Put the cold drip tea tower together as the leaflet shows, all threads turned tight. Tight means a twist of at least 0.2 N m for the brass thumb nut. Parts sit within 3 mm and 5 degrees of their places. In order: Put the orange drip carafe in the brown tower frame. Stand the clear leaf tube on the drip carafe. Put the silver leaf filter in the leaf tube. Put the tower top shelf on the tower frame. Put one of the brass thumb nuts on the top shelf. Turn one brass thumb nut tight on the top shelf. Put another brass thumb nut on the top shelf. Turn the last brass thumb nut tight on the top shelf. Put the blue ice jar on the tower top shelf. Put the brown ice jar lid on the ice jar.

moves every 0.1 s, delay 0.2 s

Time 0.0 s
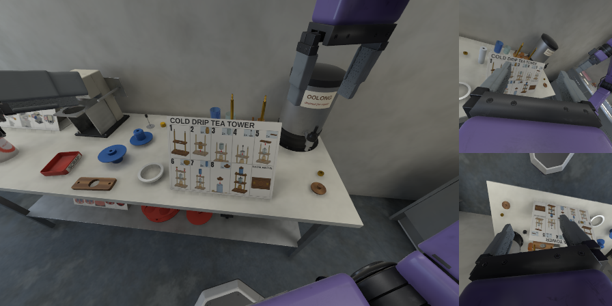C544 R541531316500600500403500476094e599520273 L442525311563522574575459448094e369561213

hold
L501500500
L503500500498500497500
L506500500495501493500
L511500500490501486500
L515501501485502480500
L520501501480502473500
L523501502474502467500
L526500502468502461500
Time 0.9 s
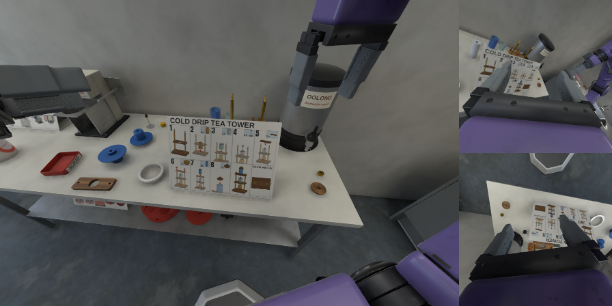C544 R541531316500600500403500476094e599520273 L445525311566520572569447451094e369560214

L527500504462501456500
L528499506456501451500
L527500509450500446500
L525500512445500442500
L521501517439499438500
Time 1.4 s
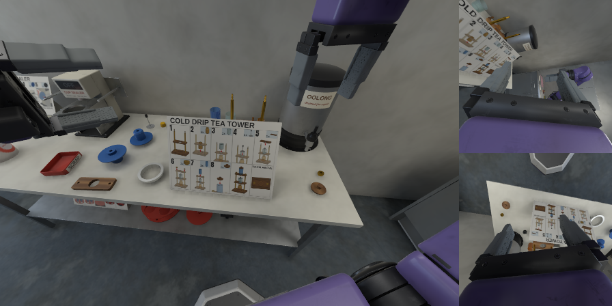C544 R541531316500600500403500476094e599520273 L454525312576513563530406483094e369557217

L516504522434498436500
L511507527430496433500
L506513532427494431500
L500520537425492429500
L494528541424489427500
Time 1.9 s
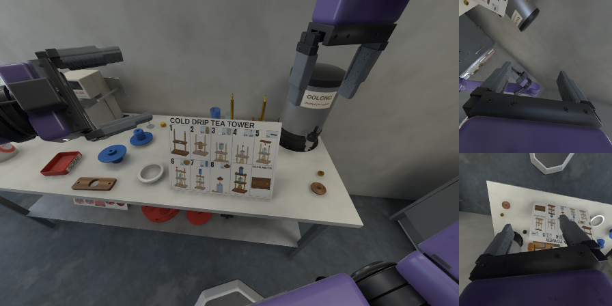C544 R541531316500600500403500476094e599520273 L463526318580499560457430556094e371552221

L487537544424486425500
L480545544425482424500
L474554542428478424500e509484512
L469562539431474425500e510483511
L465569533436469427500e511482511
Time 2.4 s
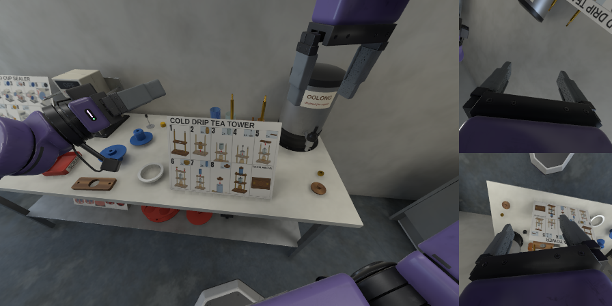C544 R541531316500600500403500476094e599520273 L461536333566496575440556556094e374545226

L462574526440465429500e511483510
L459577517446461432500e510484510
L458577509451458437500e510485509
L457575501456455442500e510486509
L458572494461454448500e510486508
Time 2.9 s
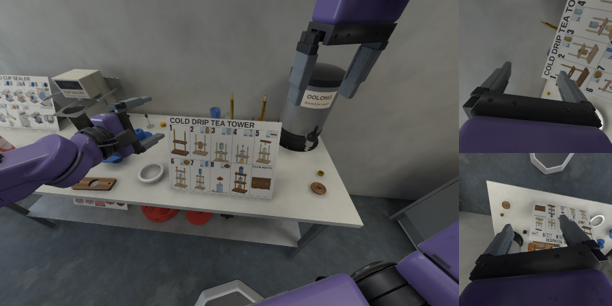C544 R541531316500600500403500476094e599520273 L448561346538519591520594472094e377540230

L460567488466454454500e510487508
L463561483472455460500e510488507
L466553480476458466500e509489506
L471546479480461472500e507491505
L475538480484466477500e507492505
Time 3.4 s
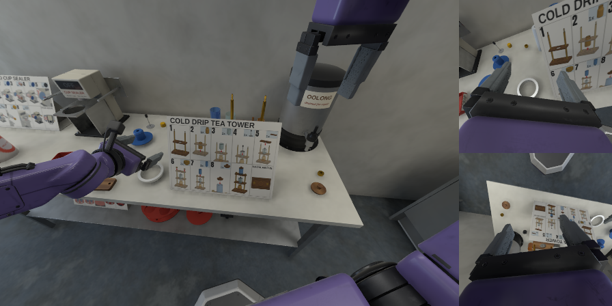C544 R541531316500600500403500476094e599520273 L432588345509551586588536470094e380535233

L480530482487472483500e506493504
L485522485491478487500e505494503
L490515489494485492500
hold
hold
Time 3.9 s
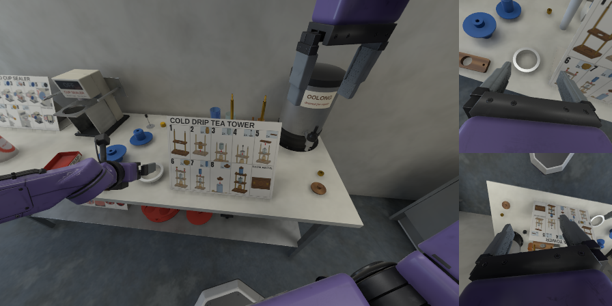C544 R541531316500600500403500476094e599520273 L423603338492568573600503508094e383533234

hold
hold
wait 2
R500501501500499500500
R500503502499497501500
R499506505498494502500
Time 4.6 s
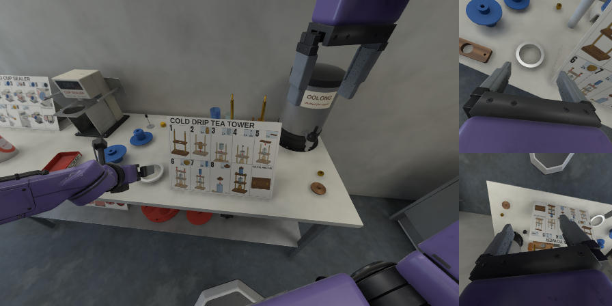C544 R541531316500600500403500476094e599520273 L422605336489571570599500515094e383532235

R499509507498490504500e505509510
R499512510497487506500e507513514 L500500500
R499515513497484508500e510517517
R499518516497481510500e511522520
R500522519498478511500e513526522
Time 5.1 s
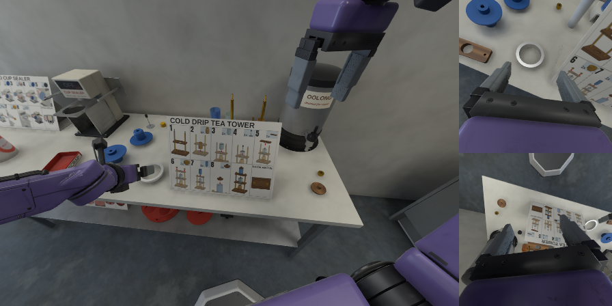C544 R541534318496600497406495466094e600522276 L422605336489571570599500515094e383532235

R500525522499476513500e515531522
R502527525500475516500e517535522
R504530527502474518500e520540520
R506532530505474520500
R510534533508474521500
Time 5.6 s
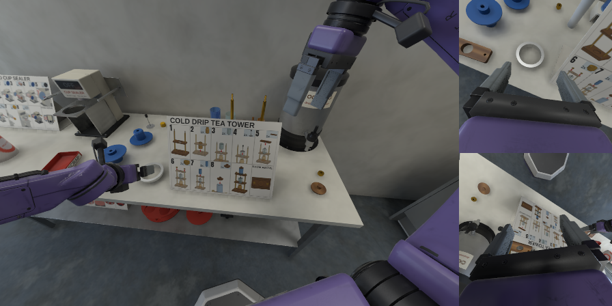C544 R541542326482598492422480440094e605532284 L422605336489571570599500515094e383532235

R514535536512475521500
R519537538515476521500
R525538540520478519500
R532539542524481517500e525549489
R540540543528483513500e525549483
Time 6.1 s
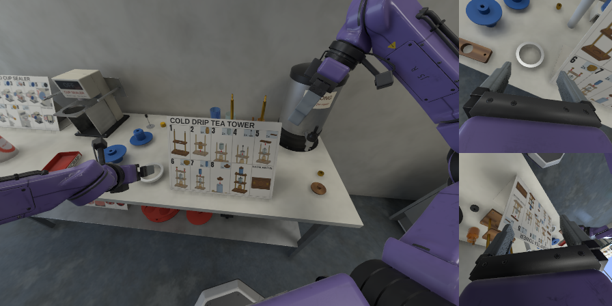C544 R546556339459591493453472416094e614549289 L422605336489571570599500515094e383532235

R549540543532486509500e525544475
R558539542535488503500e525537468
R567537539537489496500e523529461
R574533535538490489500
R581529530538490482500
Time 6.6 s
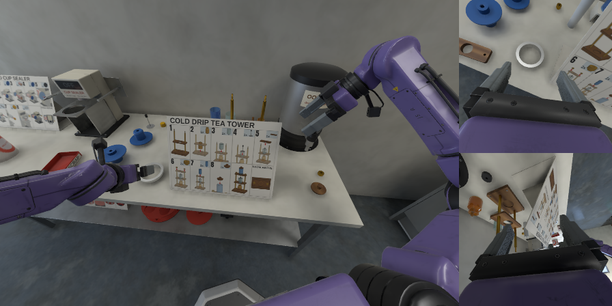C544 R562571355445582515475502403094e623566282 L422605336489571570599500515094e383532235

R586523524537490475500e516508453 Le500500500
R589517518535490468500e513501451
R590510512533489461500e510491451
R591502504530487454500e508485449
R585495494524485449500e504479453
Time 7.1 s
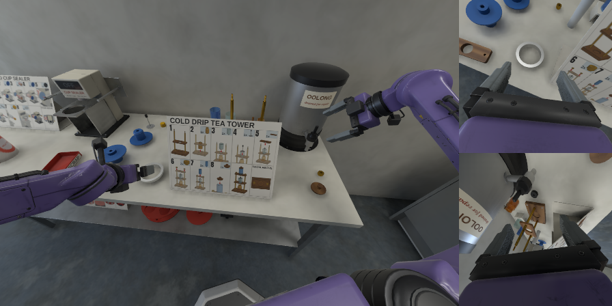C544 R592581365461579547495549413094e629573267 L422605336489571570599500515094e383532235

R578490485517484446500e501477454
R570486480511484444500e498474456
R561482478506484445500e495472460
R551479479503484448500e493472465
R541477480500485453500e492474470
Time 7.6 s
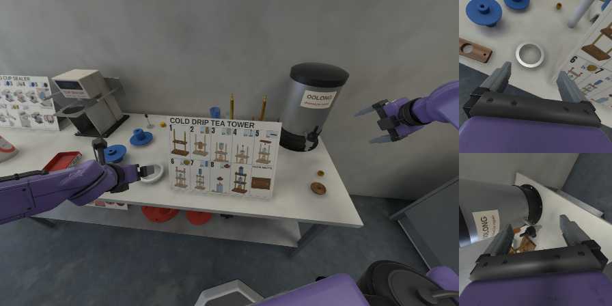C544 R623579362503576565549556433094e631566249 L422605336489571570599500515094e383532235

R532477483498487458500e492477476
R524478486497489464500e492479481
R518482489496491471500e493483485
R513485492497493478500e494486489
R508490495497496485500e496491493
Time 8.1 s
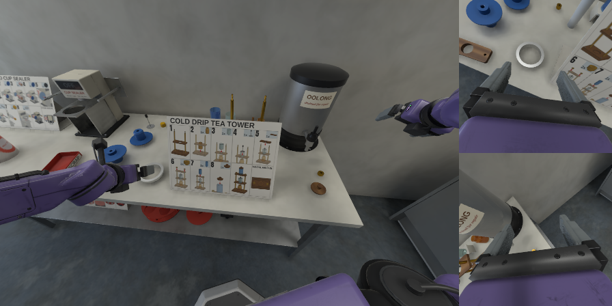C544 R637571355532566568582516446094e628557237 L422605336489570570599500515094e383532235

R505494497499498491500e497494496
hold
hold
hold
hold
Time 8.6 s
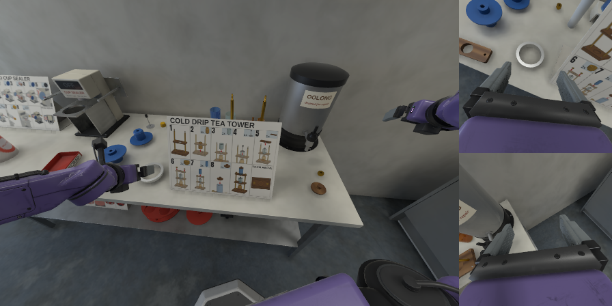C544 R640568353540562568586500450094e627553234 L422605336489571570599500515094e383532235

R500497500e500497500 L500497500e500497500
R500490500e500491500 L500491500e500490500
R500481500e500482500 L500481500e500482500
R500472500e500475501 L500472500e500474499
R500465499e500471502 L500464500e501469497
R500465499e500470501 L500465500e501469498
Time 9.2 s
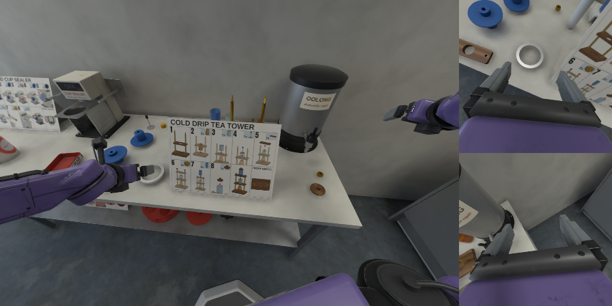C544 R640567353540561568586500450094e627554234 L422605336489571570599500515094e383533235

R500467500e500470501 L500467500e500470499
R500470500e500470500 L500471500e500471500
R500472500e500471500 L500472500e500471501
R499471500e500471500 L500471500e500471500
R499472500e500471500 L500472499e500471500
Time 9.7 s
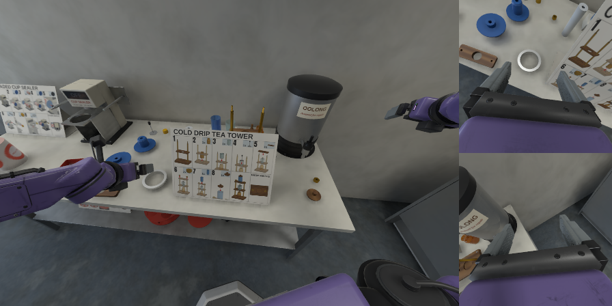C544 R640566353540561568586500449094e627554235 L422603336489570570599500515094e383533234

R500471500e500471500 L500472499e500471500
R500475500e500471499 L500475500e500472502
R500481500e500475499 L499481500e499476503
hold
hold
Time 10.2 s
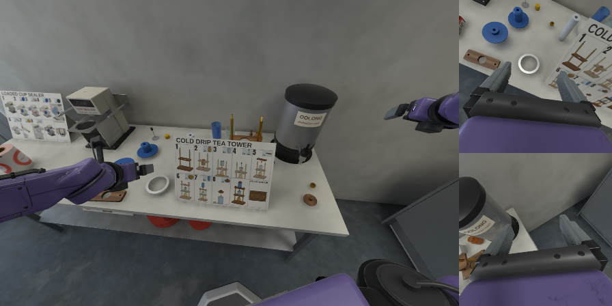C544 R640566353540561568586500449094e627554235 L422604336489570570599500515094e383533234

hold
hold
hold
B503500500
B513500500
L500500501 B529500500
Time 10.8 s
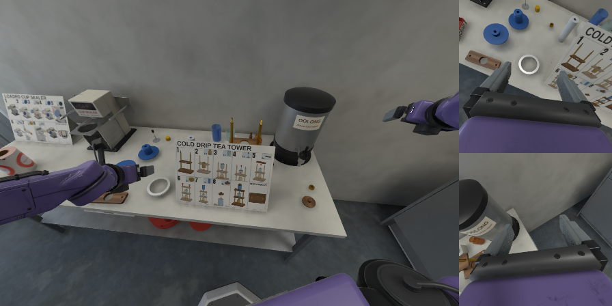C544 R640568353540561568586500449094e627553234 L421605336489571570599500515094e383532235

B544500500
B555500500
B560500500
B559500500
B552500500
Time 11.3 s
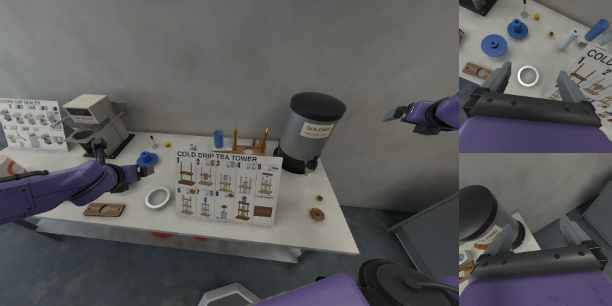C544 R640568353540561568586500450094e628553231 L421605336489570570599500515094e384532231

B541500500
B527500500
B511500501
B502500506
B499500516
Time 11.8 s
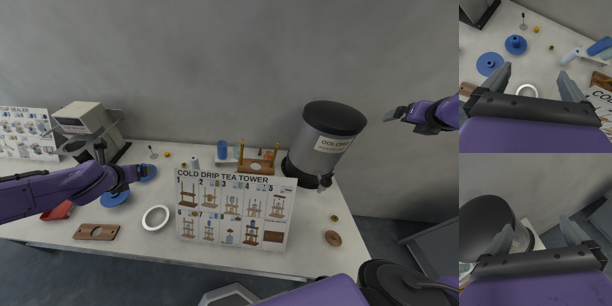C545 R640568353540562568586500449094e627553232 L422606336489571570599500515094e383532233

B499500528
R498500503 L498501501 B499500539
R497500504 B500500548
B501500556
R499499500 B500500564
